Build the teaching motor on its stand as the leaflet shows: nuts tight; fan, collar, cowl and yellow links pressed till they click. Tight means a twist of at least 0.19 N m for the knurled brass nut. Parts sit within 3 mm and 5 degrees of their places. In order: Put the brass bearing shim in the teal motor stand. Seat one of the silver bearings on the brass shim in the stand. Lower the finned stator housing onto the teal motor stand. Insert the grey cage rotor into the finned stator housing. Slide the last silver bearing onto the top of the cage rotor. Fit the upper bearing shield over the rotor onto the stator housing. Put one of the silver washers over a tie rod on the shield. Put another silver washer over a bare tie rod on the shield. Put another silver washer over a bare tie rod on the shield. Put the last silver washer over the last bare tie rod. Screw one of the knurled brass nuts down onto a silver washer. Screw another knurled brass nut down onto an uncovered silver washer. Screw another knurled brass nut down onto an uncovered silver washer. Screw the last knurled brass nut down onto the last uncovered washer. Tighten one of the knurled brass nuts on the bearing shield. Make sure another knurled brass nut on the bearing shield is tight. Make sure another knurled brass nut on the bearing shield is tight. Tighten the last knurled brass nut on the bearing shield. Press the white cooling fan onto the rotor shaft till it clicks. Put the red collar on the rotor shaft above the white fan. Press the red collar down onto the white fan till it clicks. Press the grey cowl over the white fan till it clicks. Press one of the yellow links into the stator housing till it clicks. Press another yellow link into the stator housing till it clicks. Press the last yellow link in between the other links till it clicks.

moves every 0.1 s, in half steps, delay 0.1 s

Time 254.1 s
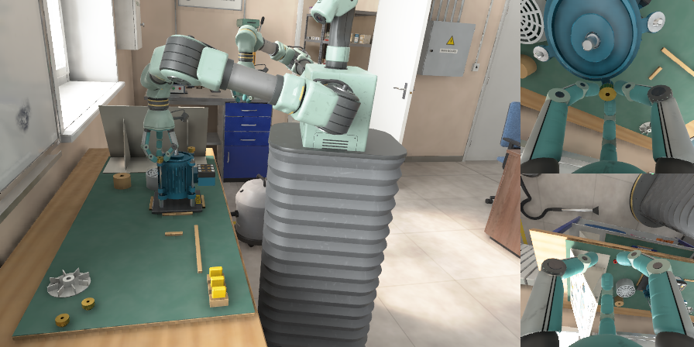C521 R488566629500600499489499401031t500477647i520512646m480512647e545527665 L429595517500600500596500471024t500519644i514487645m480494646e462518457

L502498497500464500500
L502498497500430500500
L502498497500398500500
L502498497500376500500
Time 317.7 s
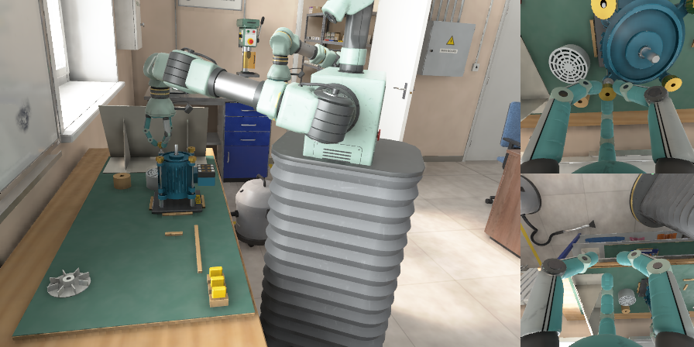C521 R522566617500600499464499407031t500477647i520512646m480512647e586527638 L424592541500600500563500422018t500517646i514491646m484491646e458526479

L502510494
L502510497
L502510497
L502508497
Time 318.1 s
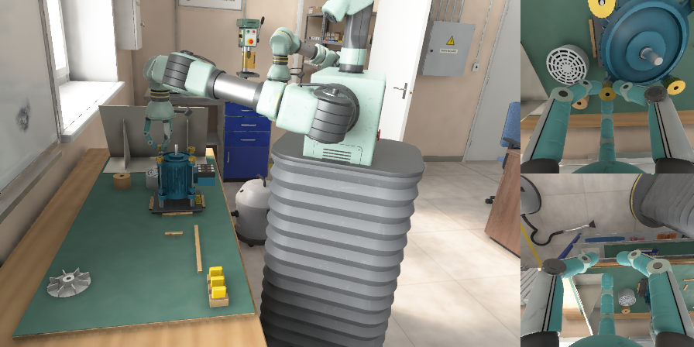C521 R522566617500600499464499407031t500477647i520512646m480512647e586527638 L424594541500600500563500422018t500517646i514491646m484491646e457528478

hold
L502502497
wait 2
L502502497500516500500
L502502497500536500500
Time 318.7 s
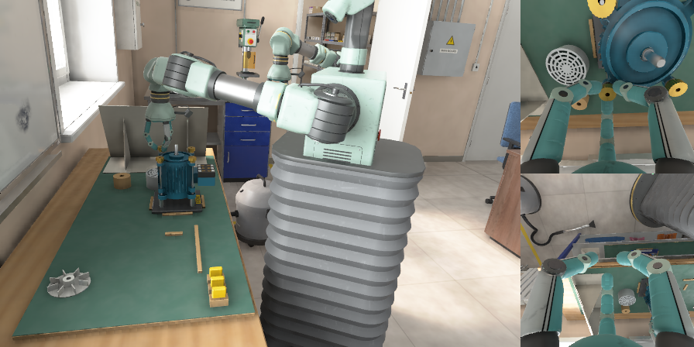C521 R522566617500600499464499407031t500477647i520512646m480512647e586527638 L424595541500600500563500422018t500517646i514491646m484491646e457528478

L502502497500576500500m514505493
L502502497500610500500
L502502497500634500500
L502502497500644500500
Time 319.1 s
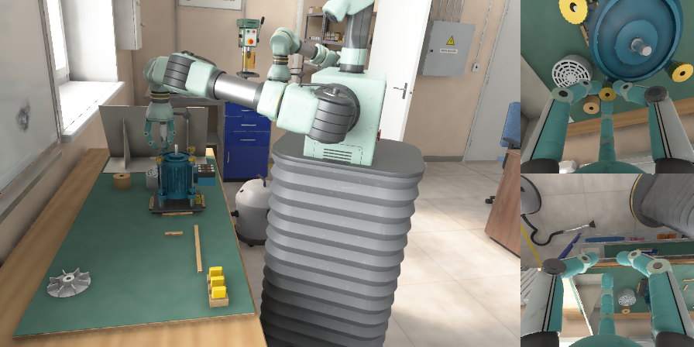C521 R522566617500600499464499407031t500477647i520512646m480512647e586527638 L424595541500600500532500405018t500517646i514491646m485491646e457528478

L501502498500648500500
L501502498500648500500
L503502499500648500500
L503502499500648500500
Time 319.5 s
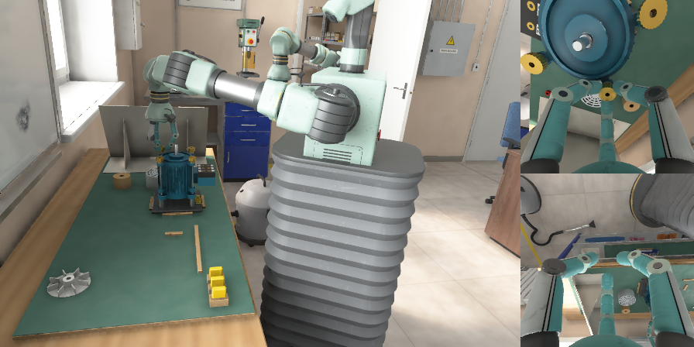C521 R522566617500600500464499407031t500477647i520512646m480512647e586527638 L424595541500600500442500419018t500517646i514491646m485490646e458527479

L503502499500648500500
L503502499500648500500
L506500499500648500500
L506500499500648500500
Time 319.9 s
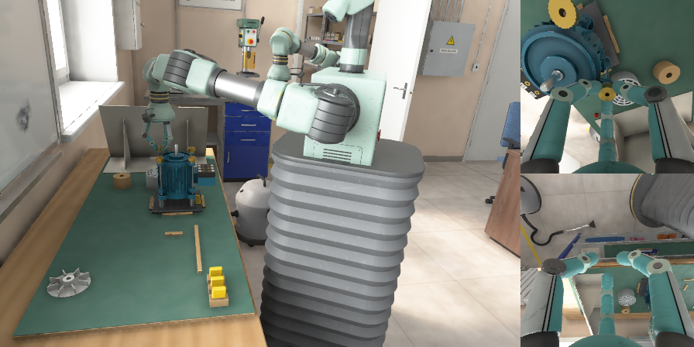C521 R522566617500600499464499407031t500477647i520512646m480512647e586527638 L424595541500600500400500491018t500517646i514491646m485490646e458526479

L506500499500648500500
L506502499500648500500
L506500499500648500500
L507500497500648500500
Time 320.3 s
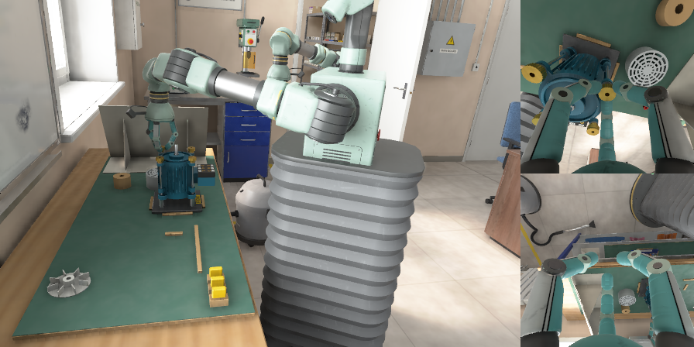C521 R522566617500600499464499407031t500477647i520512646m480512647e586527638 L424595541500600500428500569018t500517646i514491646m485490646e458525479

L507500497500648500500
L507500497500648500500
L507500497500648500500
L505500496500648500500
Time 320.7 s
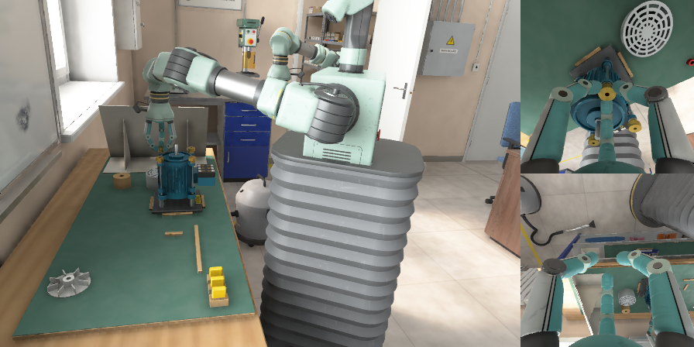C521 R522566617500600499464499407031t500477647i520512646m480512647e586527638 L424595541499600500505500600018t500517646i514491646m485490646e458525479

L505500496498648499500
L505500496498648499500
L505500496498648499500
L503500495501648498500
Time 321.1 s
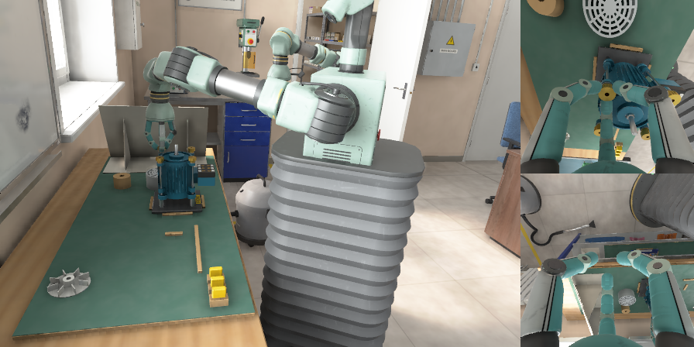C521 R522566617500600499464499407031t500477647i520512646m480512647e586527638 L424595541500600500572501569018t500517645i514491646m485490646e458525480

L503500495501648498500
L503500495500642500500t500494497i490503495m510505495
L503500495500614500500t500498499i496501499m504502499
L502500497500578500500t500501500i501500500m499500500
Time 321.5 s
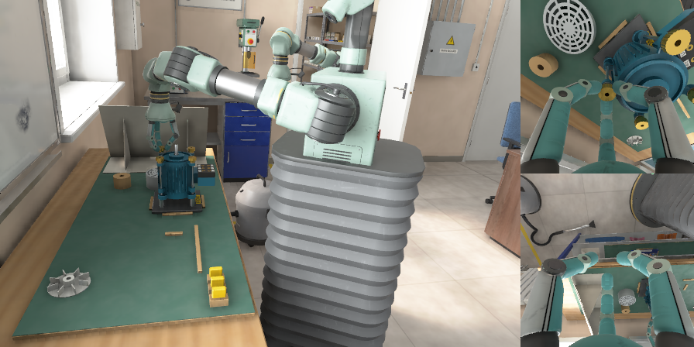C521 R522566617500600499464499407031t500477647i520512646m480512647e586527638 L424595541500600500598500481019t500517645i514491646m485490646e458524480

L502500497500528500500t500502500i502499500m499499500
L502502497500484500500t500503500i503499500m498498500
L502500497500432500500t500503500i503499500m498498500
L502498497500392500500i502499500
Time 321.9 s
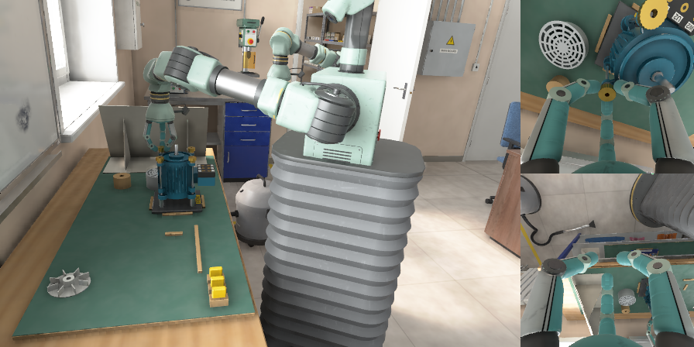C521 R522566617500600499464499407031t500477647i520512646m480512647e586527638 L424595541500600500593500463023t500520646i516490646m483489646e458524480

L504496498500366500500t500502500i503499500
L505496496500356500500m498500500
L503496495500354500500t500502501i502499500
L503496495502354501500
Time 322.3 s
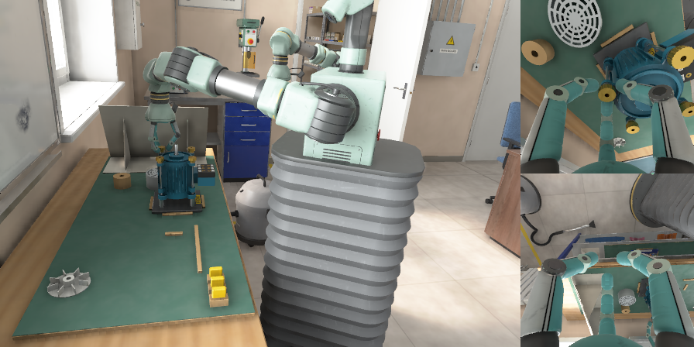C521 R522566617500600499464499407031t500477647i520512646m480512647e586527638 L424595541500600500595500531029t500522646i519489646m481488646e458525480

L501498496502354501500
L502498497500354500500
L502498497500352500500
L504498498500352500500
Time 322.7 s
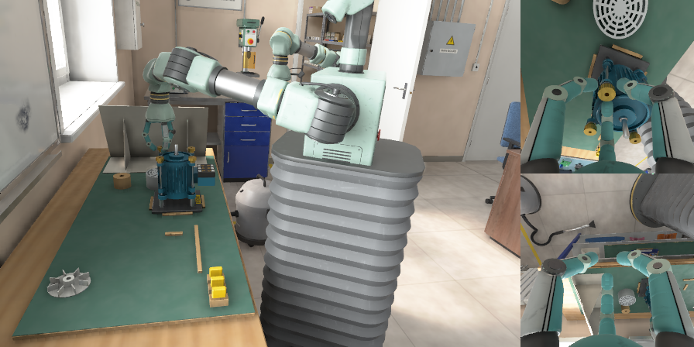C521 R522566617500600499464499407031t500477647i520512646m480512647e586527638 L424595541500600500539500592031t500524647i520488646m480488646e458525479

L502496497500354500500
L502498497500354500500
L503496495500354500500
L503498495500354500500
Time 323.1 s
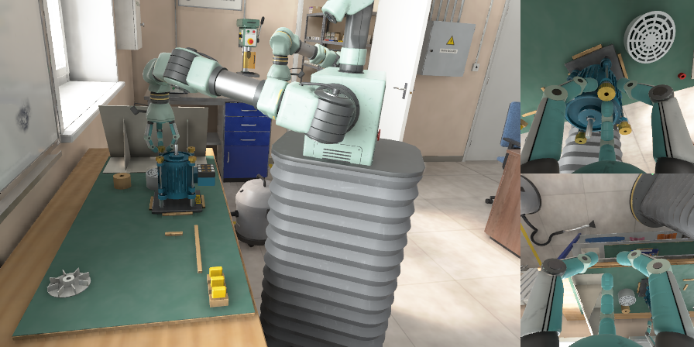C521 R522566617500600499464499407031t500477647i520512646m480512647e586527638 L424595541500600500446500584031t500524647i520488646m480488646e458525480

L503496495500354500500
L502498497500354500500
L504498498500354500500
L502498497500354500500
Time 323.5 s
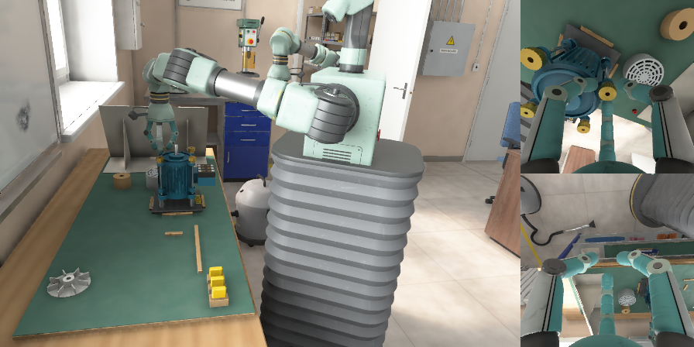C521 R522566617500600499464499407031t500477647i520512646m480512647e586527638 L424595541500600500401500514031t500524647i520488646m480488646e458526479

L502498497500354500500
L503498495500352500500
L503498495500352500500
L503498495500354500500
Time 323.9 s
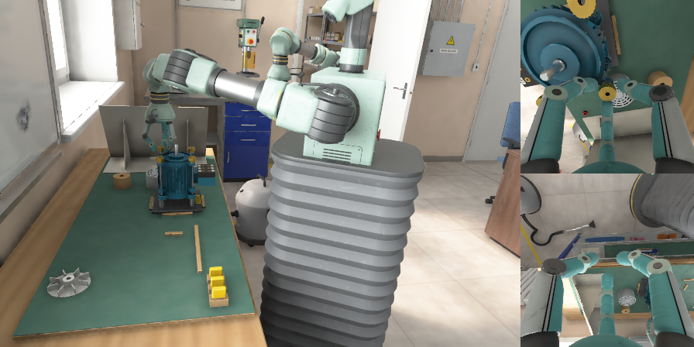C521 R522566617500600499464499407031t500477647i520512646m480512647e586527638 L424595541500600500418500443031t500524647i520488646m480488646e458526479

L502498497500354500500e500516507
L502498497500354500500
L502498497500354500500
L502496497500358500500t500496500i497502500m503502500
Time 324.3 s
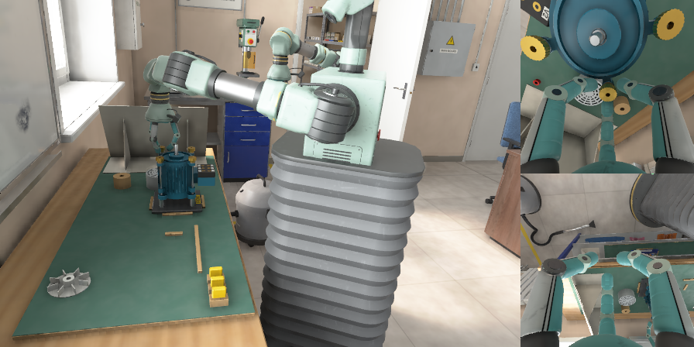C521 R522566617500600499464499407031t500477647i520512646m480512647e586527638 L424595541500600500490500400031t500524647i520488646m480488646e457527479

L502496497500386500500t500495500i496502500
L502496497500420500500t500495500i496502500m504502500
L503498495500458500500t500495500i496502500m504502500
Li496503500m504502500
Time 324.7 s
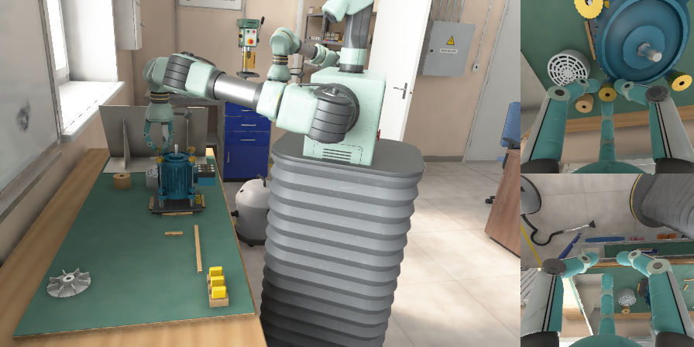C521 R522566617500600499464499407031t500477647i520512646m480512647e586527638 L424595541500600500560500420023t500519647i517490646m483490646e457528479

L502498497500494500500t500498499i498501499m501501499
Lt500495497i493504496m506505496
Lt500491495i488507493m511508493
L502498497502504501500t500489495i487507493m513508493
